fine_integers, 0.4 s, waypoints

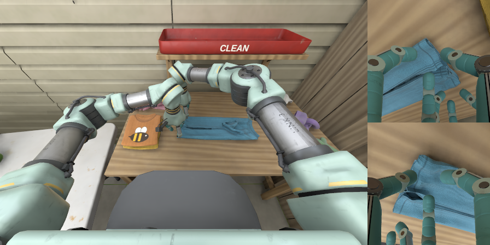R 598 5 60, 0 -6 -100, -11 -99 6, 36, tips 0 -26 147, 22 13 146, -23 13 146. L 482 34 66, 11 -5 -99, 16 99 -4, 36, tips 0 26 146, 23 -13 147, -23 -13 146. Base. Head 0 48. Camera 106 1 540, 66 0 -75, 0 -100 0
59799,484,5965,30782,-1677,125,3586,0,-2581,14655,2236,1282,14640,-2268,1314,14635,48160,3422,6568,2402,30141,-681,3593,0,2578,14644,2262,-1272,14654,-2267,-1306,14632,0,0,0,2,8382

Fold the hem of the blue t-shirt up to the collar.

59928,1048,5151,30766,-129,-17,3617,0,-2632,14651,2279,1258,14631,-2274,1328,14630,48904,1746,5278,-31,30241,-960,3604,0,2589,14644,2277,-1269,14649,-2281,-1303,14626,-1,-6,4,5,8383
